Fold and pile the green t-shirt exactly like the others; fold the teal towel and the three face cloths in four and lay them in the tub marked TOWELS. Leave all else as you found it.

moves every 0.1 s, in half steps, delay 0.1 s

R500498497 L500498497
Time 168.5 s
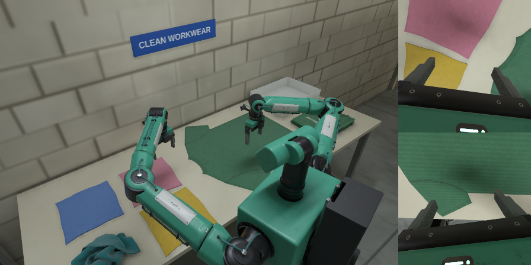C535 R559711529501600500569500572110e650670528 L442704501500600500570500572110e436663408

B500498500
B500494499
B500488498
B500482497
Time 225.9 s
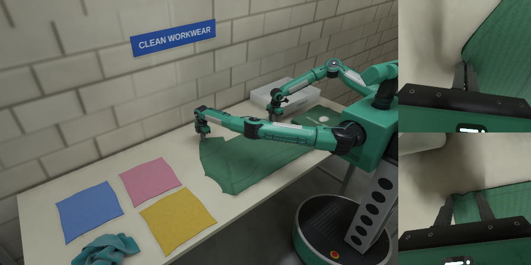C535 R615755632500600500556500417043e699662638 L490755588500600500556500417003e557689523

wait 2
R503504498500500500497
R505504496
R505504496500500500497
hold
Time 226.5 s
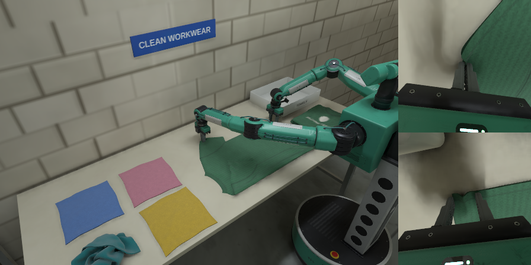C535 R615755632500600500556500417040e699662638 L490755588500600500556500417003e557689523

R503504498501500502497
hold
R503504498500500500497
R505504496
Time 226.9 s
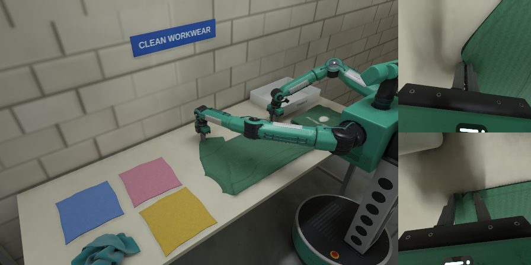C535 R615755632500600500556500417034e699662638 L490755588500600500556500417003e557689523

R503504498500500500497
R503504498
R503504498501500502497
hold
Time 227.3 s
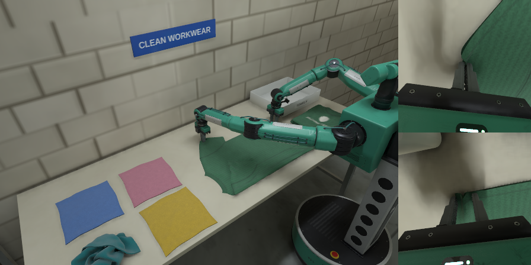C535 R616755631501600500556500417028e699662638 L490755588500600500556500417003e557689523

R503504498500500500497
hold
R503504498500500500497
hold
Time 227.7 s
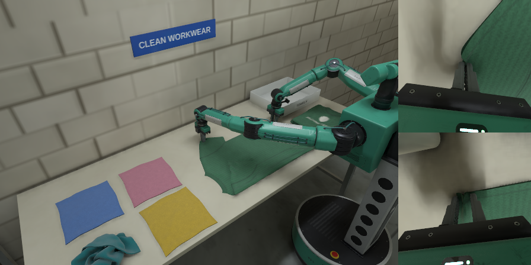C535 R616755631500600500556500417022e699661637 L490755588500600500556500417003e557689523

R503504498500500500497
R505504496
R505504496498500501497
hold
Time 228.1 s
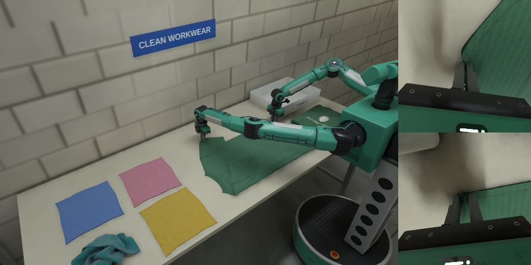C535 R616755630501600500556500417016e699661637 L490755588500600500556500417003e557689523

R504504499500500500497
R505504496
R503504498500500500497
R503504498
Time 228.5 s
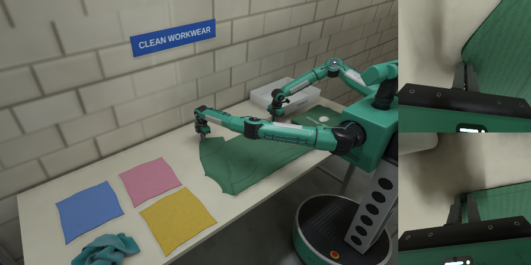C535 R617755630500600500556500417011e700661638 L490755588500600500556500417003e557689523

R504504499500500500497
hold
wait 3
R502504499500500500508
R502504499500500500504 L505504496500500500504
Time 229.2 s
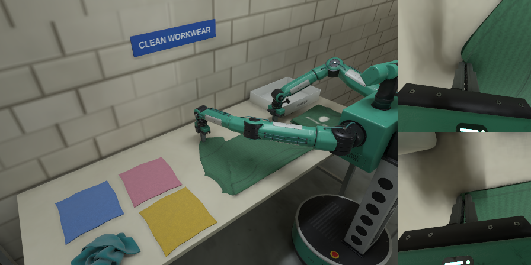C535 R617755630500600500556500417004e700661638 L490755588500600500556500417003e557689523

hold
hold
R505498496502500503500 L510488490501500502500
R508490494504500505500 L519468475504500505500
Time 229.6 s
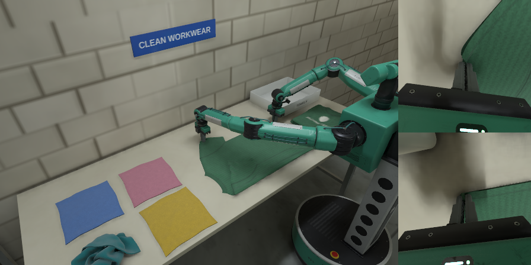C535 R617755630500600500556500417004e700661638 L491755588500600500556500417003e556689522

R510484490506500505500 L526450462506500505500
R510480487506500505500 L531444461508500504500
R510480490506500505500 L530446464507500502500
R508484491505500504500 L530450464507500502500
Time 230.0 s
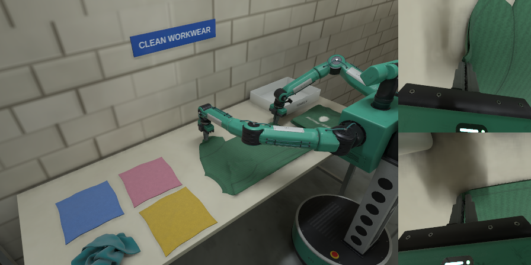C535 R618752627497600505556506417004e702656637 L495745581496600505555506417003e552683504

R508484491505500504500 L529452462505500504500
R509484488506500505500 L529454460505500504500e501482436
R510484490508500504500 L531456458507500502500e504482436
R511486489508500504500e499476486 L531458458507500502500e505492438
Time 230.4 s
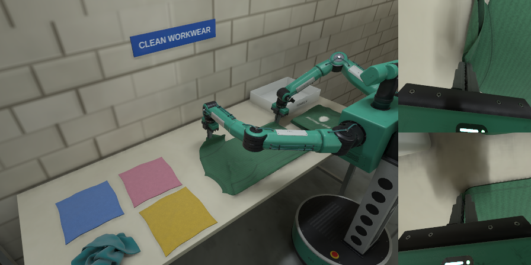C535 R619749626494599509555511417004e703652636 L501736573493599509555512417003e551679488

R510486487506500505500 L531462458505500504500
R509486488506500505500 L533466457505500504500
R510488490506500505500 L533470457506500505500
R510490487505500504500 L533472457506500505500
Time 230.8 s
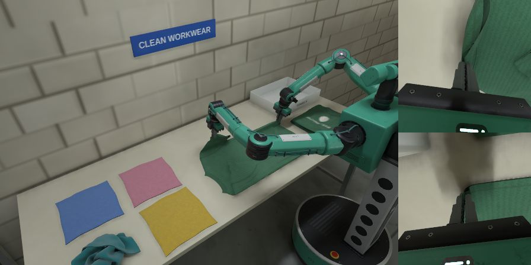C535 R621746623491598515555517418004e704646633 L507728563490599514555517418003e553678473

R510492487505500504500 L533476457505500504500
R510492487506500505500 L534480456507500502500
R510494487506500505500 L534486453507500502500
R510494487506500505500 L533488454506500505500
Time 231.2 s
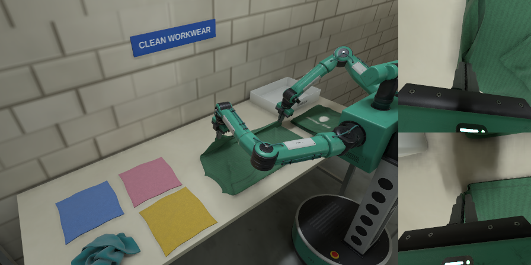C535 R623745621487597519554523419004e705642631 L514724554487597519554523419003e556681459

R511496489508500504500 L533492457506500505500
R511498489508500504500 L534496456505500504500
R510498487506498505500 L533500454505500504500
R510498487506500505500 L533504454505500504500
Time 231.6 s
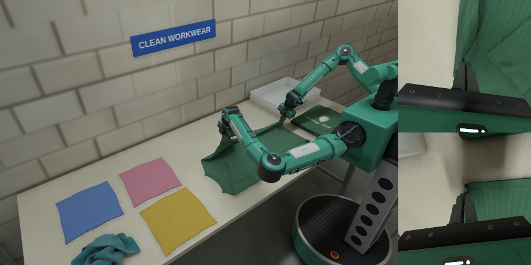C535 R624744618484596524553529420004e704638628 L521723544484596523553529420003e560685446

R510500487506500505500 L534508456505500504500
R510502487505500504500 L534512456508500504500
R510504490505500504500 L533516457508500504500
R510504490506500505500e487488480 L533520457505500504500e538528451
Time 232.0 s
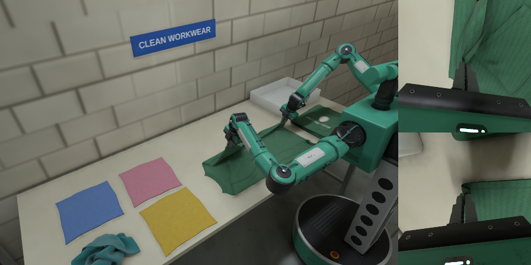C535 R626745616481594528552534422004e703635625 L527725534481594528552534422003e567690434

R510506487506500505500 L533524457505500504500
R510506487506500505500 L531526458506502505500
R510508490506500505500 L531530458506502505500
R510508490506500505500e492506496 L532532460506500505500
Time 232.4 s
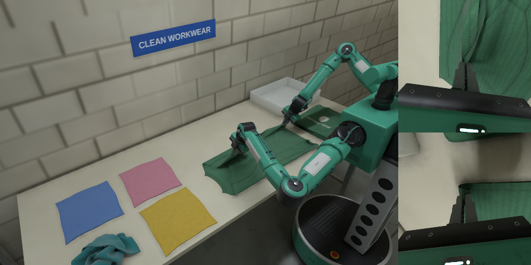C535 R628746613478592533551539424004e701632621 L533731525478592533551540423003e576696422

R509508488506500505500e492512503 L531534461505500504500
R509508488506500505500e492514506 L528536461505500504500
R510510490508500504500e487510500 L528538461508500504500
R510510490506500505500e487506493 L529540462508500504500
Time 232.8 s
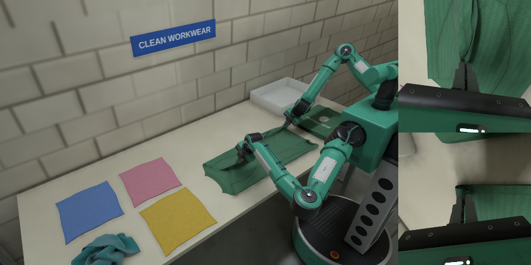C535 R629749611475589537550545426004e700633621 L539739517475590537550544425003e587701413

R510510490506500505500e486508495 L527540464506500505500
R508510491505500504500e488514501 L524540466506500505500
R505508494504500502500e491514505 L518528478
L510510490
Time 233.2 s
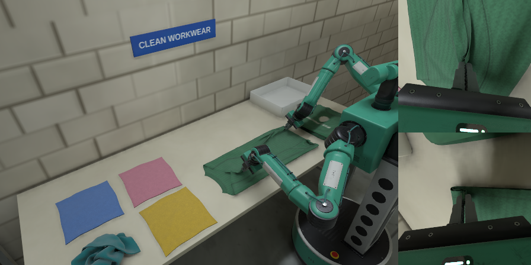C535 R630751609473587541549549428004e698635621 L544748510472587541548550428003e600705404

L503500498
hold
hold
hold
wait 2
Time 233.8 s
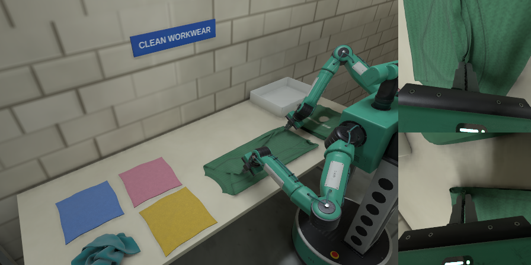C535 R630751609472587541549550428004e697636621 L544749509472587541548550428003e602706403

R508500494505500504500 L505500494505500504500
R511500489511500507500 L509502488511500507500
R510500487511500507500e485506491 L510500487511500507500
R508500491508502507500e491514502 L511498491509500505500
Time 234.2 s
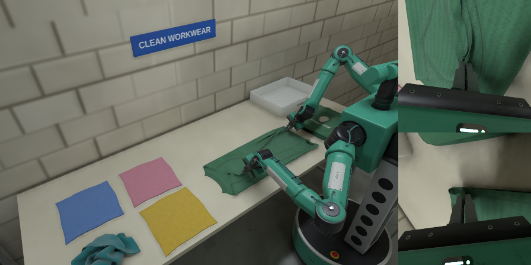C535 R632751608470584545547555431004e696635620 L545750507470584545546554430003e606707401

Re496512505
R502500499501500502500
R502498499 L502498499
hold
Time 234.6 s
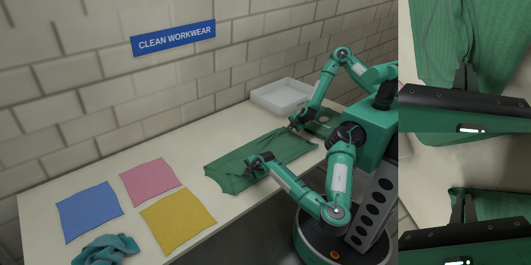C535 R632752607468582548546557432004e695637620 L546750507469582548545557432003e610709400

hold
hold
R503496500500500500522 L503496500500500500524
R503494498494500495500 L503494498496500498500
R505494496484500489500 L505492496492500496500
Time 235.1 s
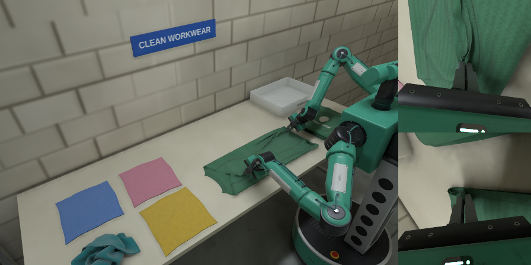C535 R632752607468582548546557432013e695637620 L546750507469582548546557432005e610708400

R508496494478500484500 L507494492487500493500e476490511
R510500490475500484500 L510496487480500488500e468488515
R514502482472498484500 L514498482477500483500
R517504477472498481500 L517500479474500482500
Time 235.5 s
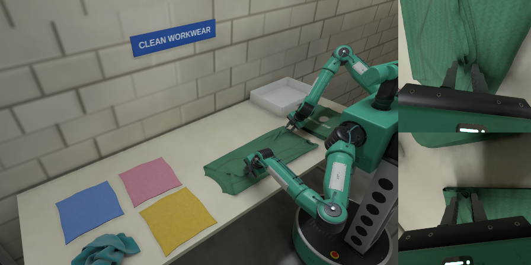C535 R633751605477591535550542424026e700638624 L547749505474588539549547427027e606706401

R522504473472500481500 L519498475474500482500
R524502469474500482500 L521496471472500481500
R529498465475500484500 L522492470474500482500
R526492465478500484500e510520520 L522486473475500484500e474488515
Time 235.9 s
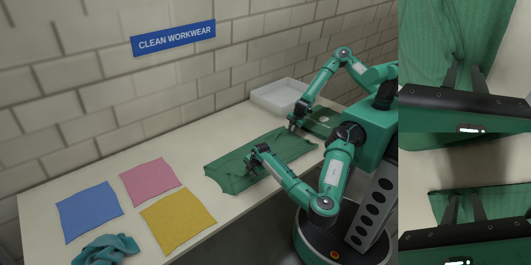C535 R637753599490598515555518418026e704643632 L551749500486597521554525420027e599701404

R523476467482500486500e511508511 L523472477479500486500e478494514
R516456472487500490500e516494508 L521456484484500489500e478492514
R510436477e520480500 L521444494485500491500e472490519
R505430484497500500500e521470494 L516438505488500491500e464490525
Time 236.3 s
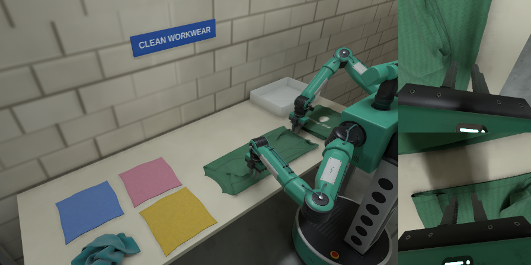C535 R641748592500600501556501417026e707645635 L555744495496600506556507417027e595699407

R503452490 L509458505
L504484502
L504498499499500498500
hold
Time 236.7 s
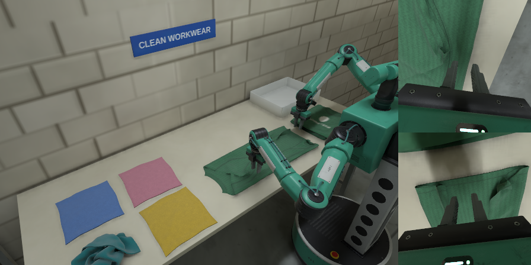C535 R642738590500600500556500417026e710640634 L557735495500600501556501417027e590697410

R503498500500500500518 L504498505498500501518
R506498495500494500500 L509496521498494501500
R510498490500486500500 L515496542500488500500
R510496487501482502500 L519494557500484500500
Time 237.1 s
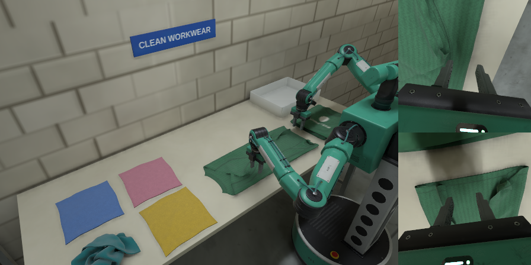C535 R642738589500600500557500418044e710640634 L557735497500600500557500418045e588697411

R511496484501480502500 L521494562500480500500
R514496482500480500500 L523494568501478502500
R515496481500478500500 L524492573501478502500
R515494481500476500500 L526492579500478500500
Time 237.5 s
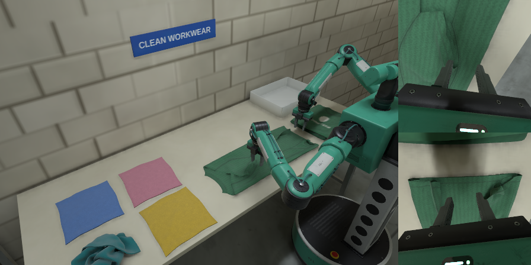C535 R644738586500600500568500427044e710640634 L561735511500600500568500427045e578693420

R517494479500474500500 L528492582500476500500
R516496478500474500500 L529492586500474500500
R517496477500472500500 L531492590500472500500
R518494474500470500500 L534492593501472502500
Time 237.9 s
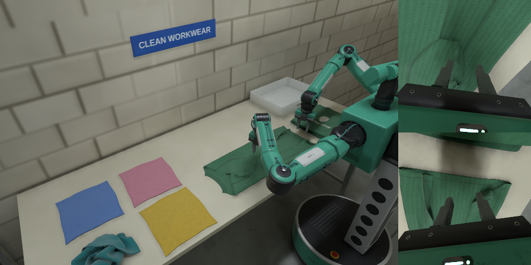C535 R647737582500600500581500441044e710641634 L567733528500600499580500440045e566689436

R519494475500470503500 L535492594501470502500e455476598
R519496475500470503500 L538494595502468499500e461474606
R519496475500470500500 L541492595502468499500e468472609
R518496474500468500500 L545494594500468500500
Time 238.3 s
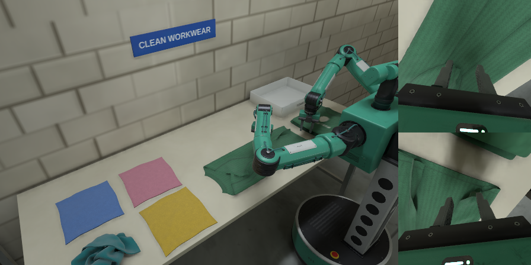C535 R650736577499600500592501461044e710641634 L574732549500600500592500460045e556684458

R518498474500468500500 L550496593501466502500
R519500475500468500500e490506497 L554498590501466502500
R517500477500468500500e492502496 L556498585501466502500
R516502478501468502500 L560498580500466500500
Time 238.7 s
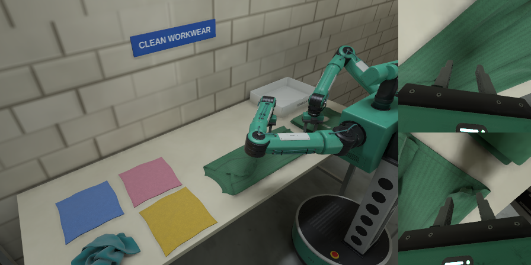C535 R653736571500600500599500484044e708642634 L584732569500600500599500484045e551679482

R516504478501468502500 L564500577500464500500
R514508479498468501500 L568502571503466500500e512488597
R514510482498468501500 L569504566503466500500e517488593
R513514485500470500500 L567504560500466500500e519490587
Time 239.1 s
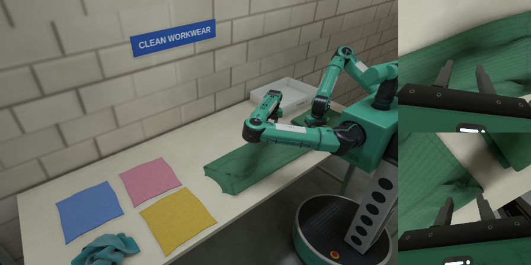C535 R656737567500600500600500508044e706643633 L598732586500600500600500510045e553677505

R512516486500472500500 L567506557500468500500e522496584
R509518488500472500500 L564508554503470500500e526498579
R507518489501474502500 L565508551503472500500e528498575
R508518491501476502500 L558510546500472500500e528500569
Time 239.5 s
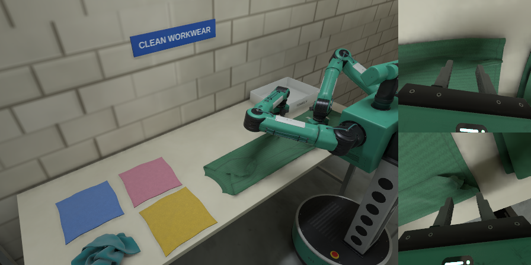C535 R658741564500600500595500530044e704646633 L612734598500600500594500533045e558675523

R507518492500478500500 L554514544500474500500
R505518494500478500500 L549524540500478500500
R505518494500480500500 L540536532500482500500
R506516495500482500500 L526550518500488500500
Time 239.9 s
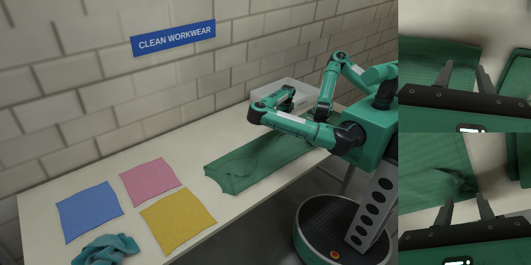C535 R659745563500600500589500546044e701650633 L623738608500600500586500551045e564675537

R506514495500486500500 L513554507
R504508495501492502500 L506536501
L502512499503500500500
R502498499
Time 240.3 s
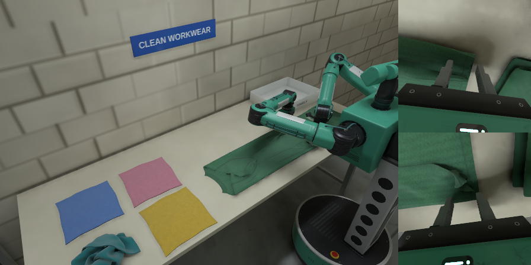C535 R659749562500600500583500555044e699652633 L627748611500600499583500555045e566681542

hold
L500500500
R500512500 L496510498
R500524500 L492522493
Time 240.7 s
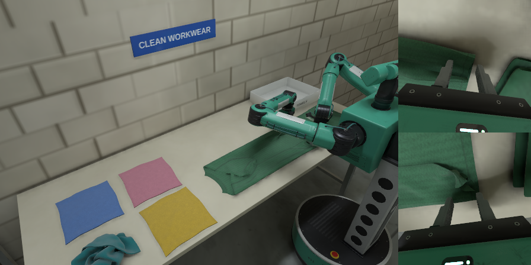C535 R659748562500600500583500555044e699652633 L627748611500600500583500555045e566681541

R500526500 L489526493e495510494
R500520500 L491520495
R502514499 L495512496
R502510499 L499508496
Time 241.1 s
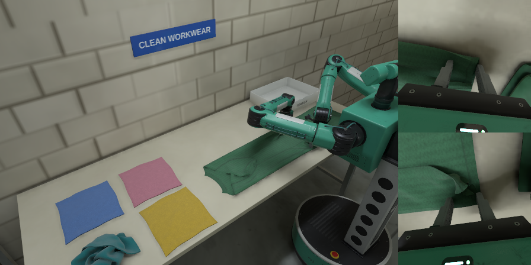C535 R659753562500600500583500555044e697655633 L624753610500600500583500556045e565683540

R503506500 L500506497
L500506497
R502502499
hold
